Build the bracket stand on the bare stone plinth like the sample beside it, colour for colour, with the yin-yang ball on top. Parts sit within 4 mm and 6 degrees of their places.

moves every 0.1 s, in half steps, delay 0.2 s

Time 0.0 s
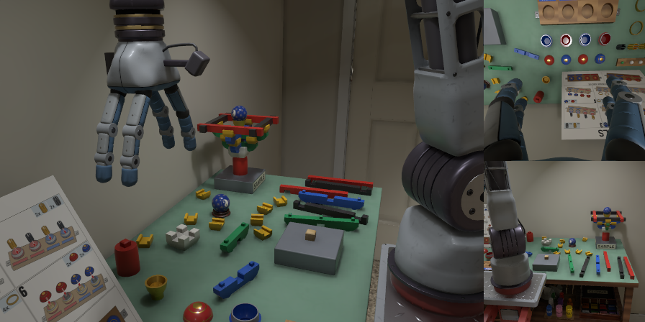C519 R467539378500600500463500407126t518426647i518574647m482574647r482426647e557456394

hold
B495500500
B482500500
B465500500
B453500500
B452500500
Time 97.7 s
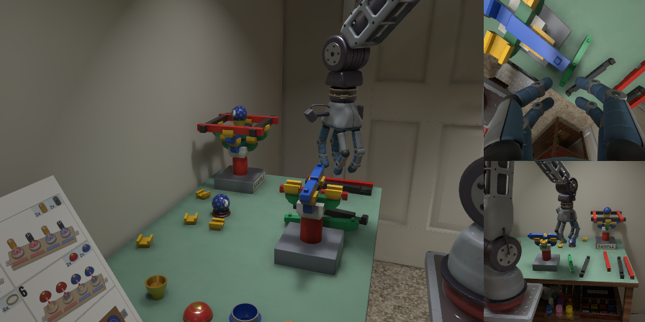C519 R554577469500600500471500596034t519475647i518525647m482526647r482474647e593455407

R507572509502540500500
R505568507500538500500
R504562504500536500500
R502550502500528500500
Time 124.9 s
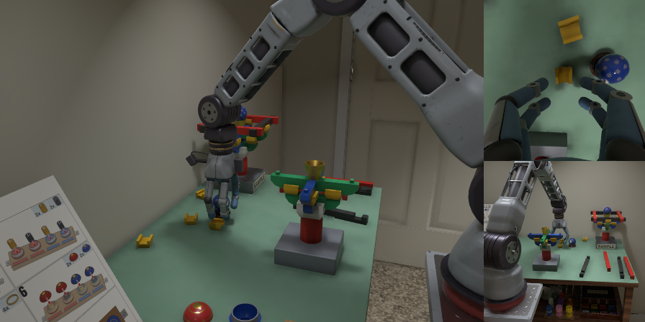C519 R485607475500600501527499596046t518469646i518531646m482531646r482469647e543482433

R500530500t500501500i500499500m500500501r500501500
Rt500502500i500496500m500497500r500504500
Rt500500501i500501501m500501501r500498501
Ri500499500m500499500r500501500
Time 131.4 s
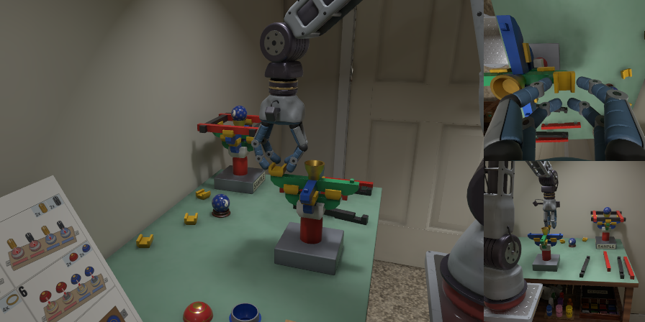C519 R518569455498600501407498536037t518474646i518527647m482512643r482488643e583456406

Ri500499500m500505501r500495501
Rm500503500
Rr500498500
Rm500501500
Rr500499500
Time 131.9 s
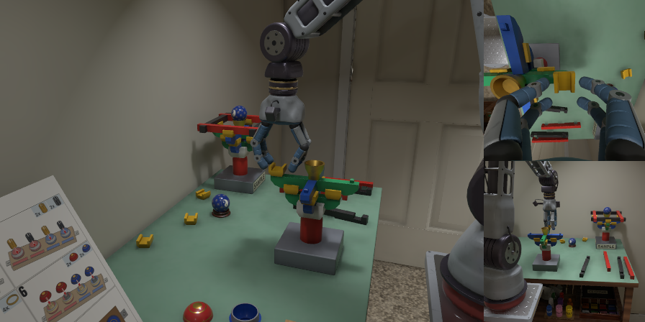C519 R518569455498600501407498536045t518470646i518531647m482529646r482471647e583456406

hold
R500498500
R500482500
R497464506500498500500t500498500i500502500m500502500r500498500
R479454528502490500500t500497500m500503500r500497500
R460462556502480500500
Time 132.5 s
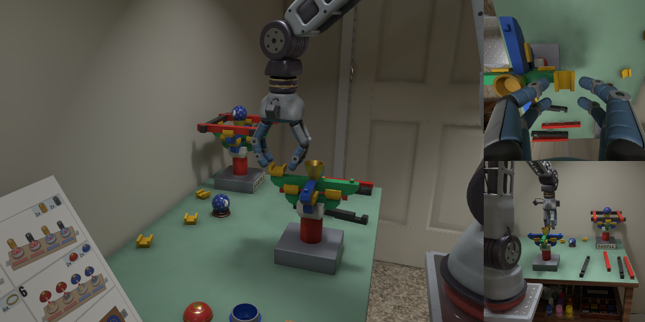C519 R518566455498600501407498535045t518470646i518531647m482530646r482470646e583456405

R441488578504476500500
R434514589504474500500i500501500
R432536591504474500500
R434544589504474500500
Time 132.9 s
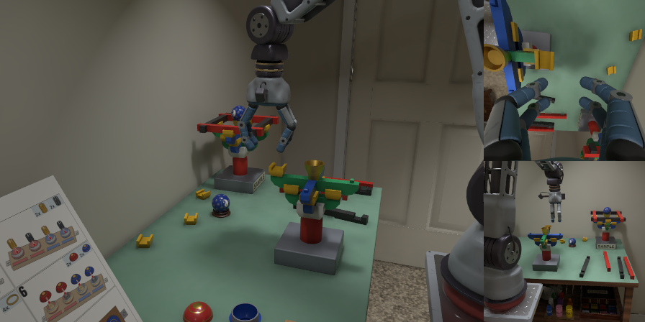C519 R510561467498600502403497523049t518467646i518532647m482532646r482467646e579457409

R434550587504474500500
R436554588506474501500
R436558586506474501500
R437560584506474501500
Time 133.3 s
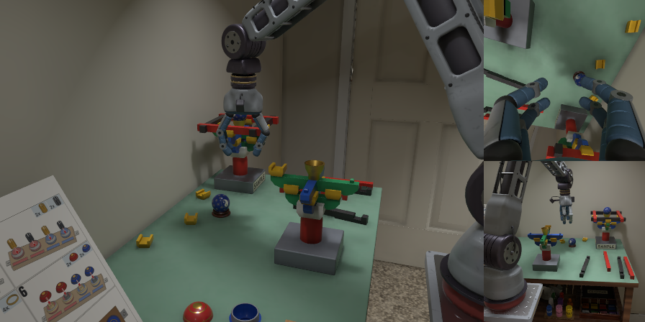C519 R496570485497600504400497505049t518467646i518533647m482533646r482467646e564466424

R439564582504474500500
R441566582504474500500
R441568580506476501500
R441572578506476499500
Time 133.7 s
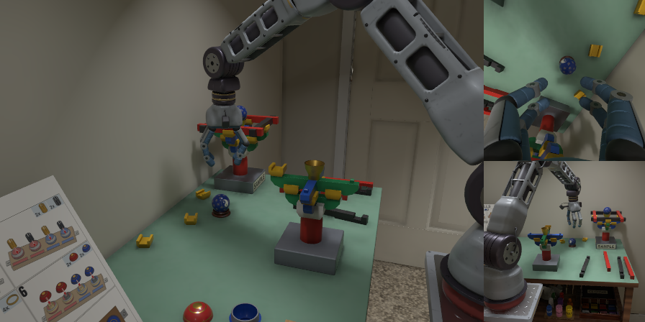C519 R484582502497600506401498487049t518467646i518533647m482533646r482467646e551480438

R446574573506476499500
R451576565504476500500
R465564548504480500500
R477550530504486500500
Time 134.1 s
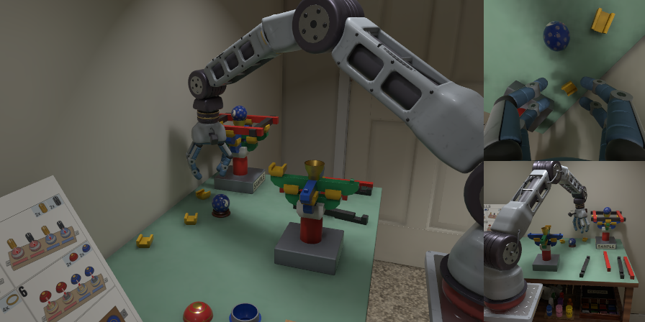C519 R473596517497600508405500470049t518467646i518533647m482533646r482467646e540498450

R491526513
hold
R500500500
hold
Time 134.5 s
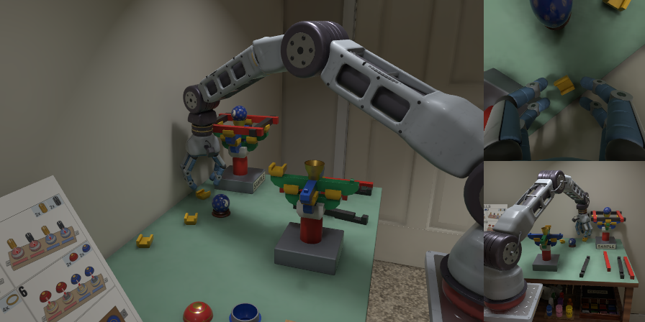C519 R468605523496599510407500462049t518467646i518533647m482533646r482467646e535510455

hold
R500520498
R500542498500498500500
R500554498
R500546500
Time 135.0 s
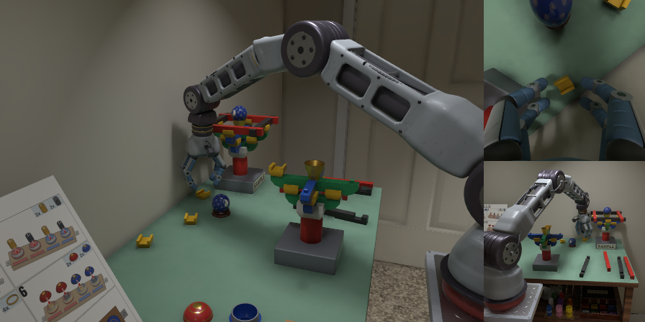C519 R468606523496599510407500462049t518467646i518533647m482533646r482467646e535510455

R500530500
hold
hold
Rt500501500i500498500m500499500r500501500
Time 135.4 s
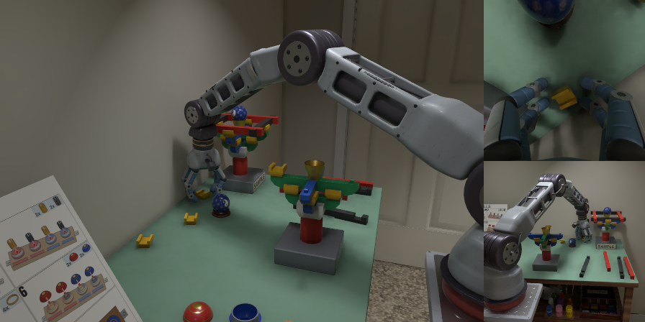C519 R468615522496599510408500461049t518467646i518533647m482533646r482467646e533514457

Rt500505500i500495500m500495500r500505500
hold
Rt500505500i500495500m500495500r500505500
Rt500501500i500498500m500499500r500501500
Rt500504500i500493499m500493499r500507499
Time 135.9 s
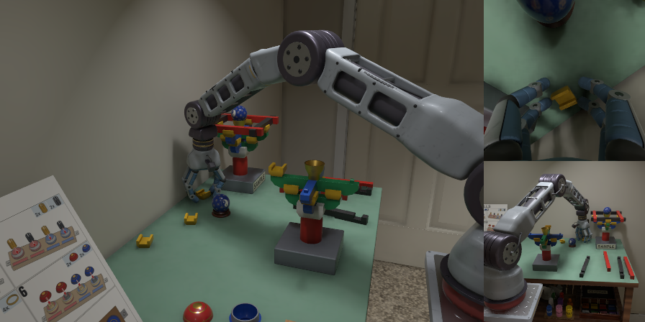C519 R468615522496599510408500461041t518471646i518529647m482529646r482471646e533514457

Rt500501500i500499500m500499500r500501500
Rt500502500i500497500m500497500r500503500
Ri500501500m500501500r500499500
hold
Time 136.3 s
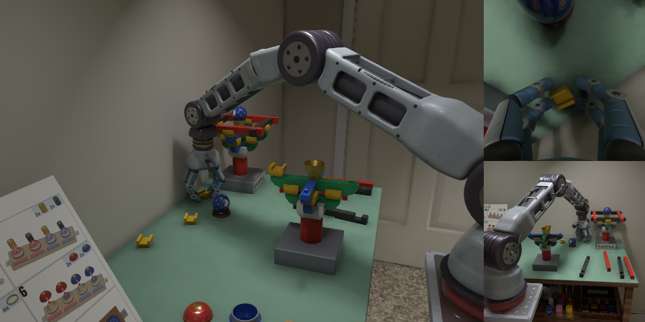C519 R468615522496599510408500461034t518475646i518525646m482526646r482474646e533514457

Ri500501500
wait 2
R506500487
R511500473
R516500464
R516502462
R514500463
R513500469t500497500i500503500m500502500r500498500
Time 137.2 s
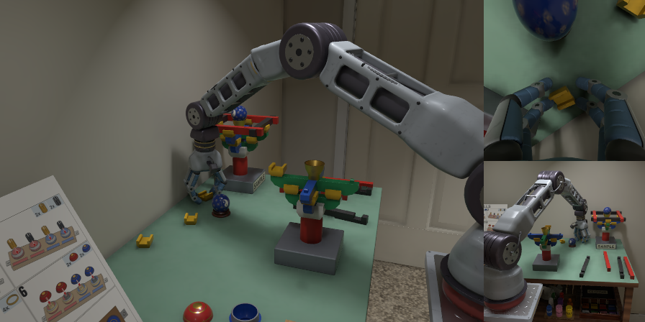C519 R470615518496599510408500461034t518475646i518525646m482526646r482474646e534510454

R510500481t500494500i500506500m500506500r500494500
Rt500491500i500509500m500509500r500491500
Rt500491500i500509500m500509500r500491500
Ri500507500
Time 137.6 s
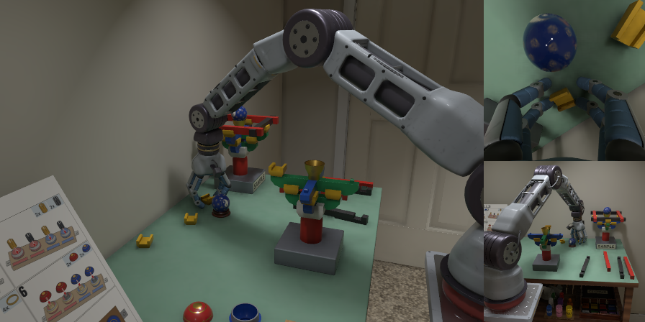C519 R473615512496599510408500461037t518473646i518526646m482527646r482473646e535504451

hold
hold
hold
R500488500500504500500
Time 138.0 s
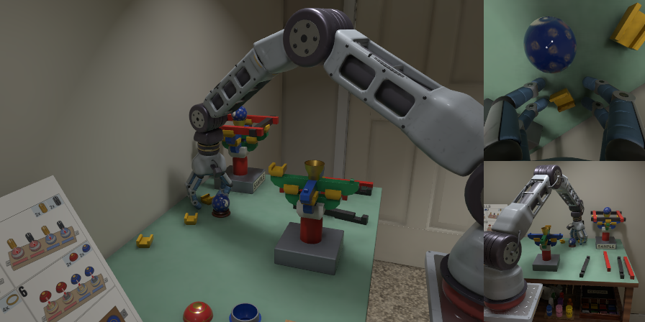C519 R473615512496599510408500461057t518463646i518537646m482536646r482464646e535504451

R500478500500508500500t500502500i500498500m500499500r500501500
R498472502498516502500t500501500i500499500
R500476502496524502500t500504500i500493500m500494500r500506500
R500476502496532502500t500501500i500499500m500499500r500501500
R502474504496536502500i500499500
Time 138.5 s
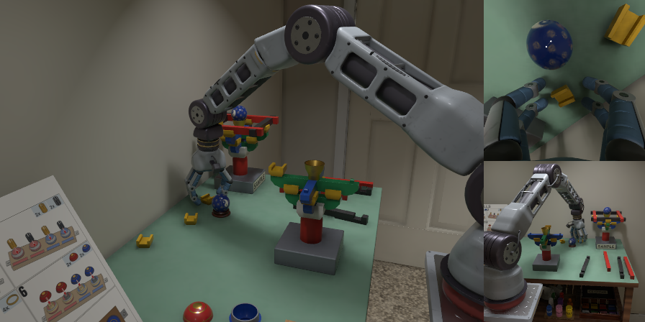C519 R473612512496599510406499466055t518464646i518536646m482536646r482464646e536503451

R502474504496538502500t500505499i500494499m500494499r500506499
R503474506496538502500t500501500i500499500m500499500r500501500
R501474506496538502500t500503500i500496500m500496500r500504500
R503476510494538501500t500499501i500502501m500502501r500498501
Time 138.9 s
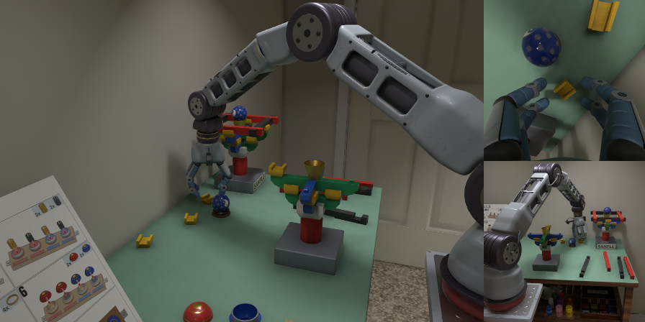C519 R473607513497600508401497490050t518466646i518533646m482533646r482467646e537502451

R503476510494538499500
R505478513496538500500i500502500
R504482515496538500500
R506488521496538500500
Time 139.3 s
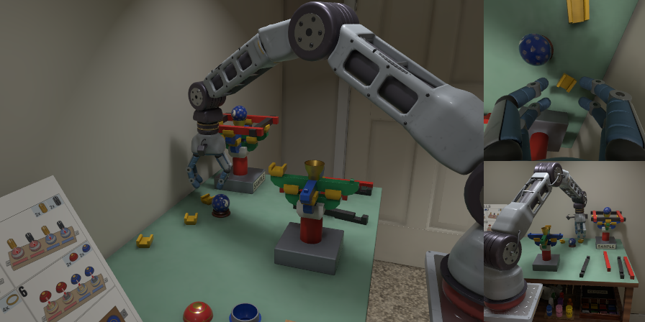C519 R474602514498600505401497516047t518468647i518532647m482532647r482468647e538502452

R506504519496538500500
R504514515496536500500
R503522510496536500500
R501524506498534500500
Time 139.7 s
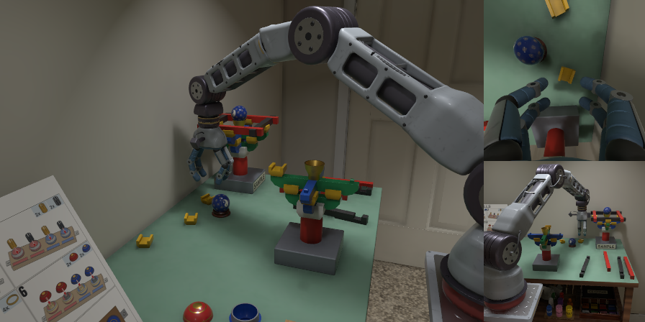C519 R475599518499600503409498542049t518467647i518532647m482532647r482468647e538504454

R500518502498528500500
R500514500498518500500
R500506500500510500500
hold
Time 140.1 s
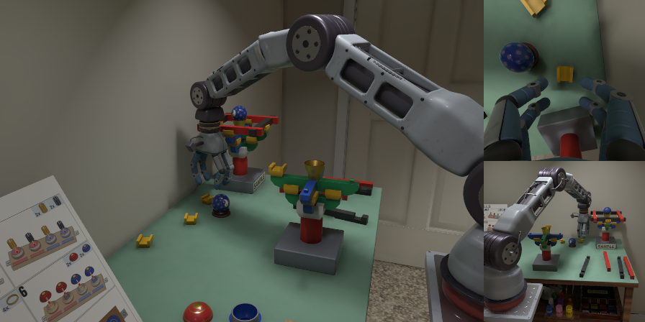C519 R475604519500600501421499562049t518467647i518532647m482532647r482468647e538507456

R500500500500500500500
hold
hold
R498520500t500503500i500497500m500497500r500503500
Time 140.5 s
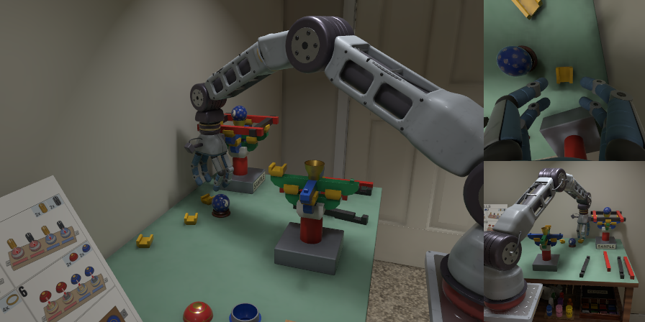C519 R475605519500600501424499565049t518467647i518532647m482532647r482468647e537508456

R498540500t500505499i500494499m500494499r500506499
R498552500t500502500i500499500m500499500r500501500
R500546500t500502500i500498500m500497500r500503500
R500530502t500499500i500501500m500501500r500499500
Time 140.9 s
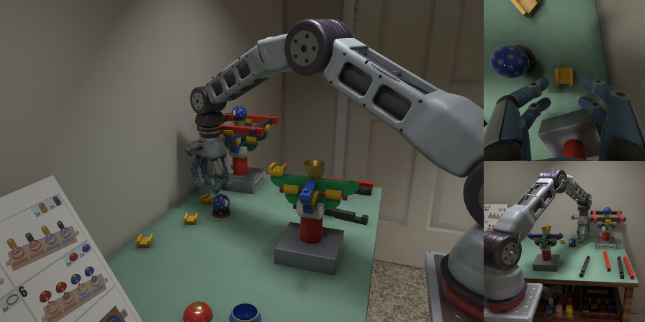C519 R475608519500600500424500565044t518470647i518530646m482530647r482470647e537510457

hold
hold
Rt500502500i500499500m500498500r500502500
Rt500506500i500495500m500495500r500505500
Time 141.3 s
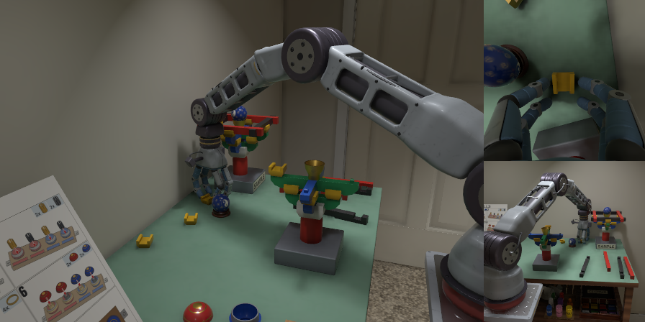C519 R475615519500600500424500565043t518470646i518530646m482529646r482471646e536513458

Rt500509500i500492500m500491500r500509500
Rt500511500i500489500m500489500r500511500
Rt500511500i500489500m500489500r500511500
Rt500501500i500499500m500499500r500501500
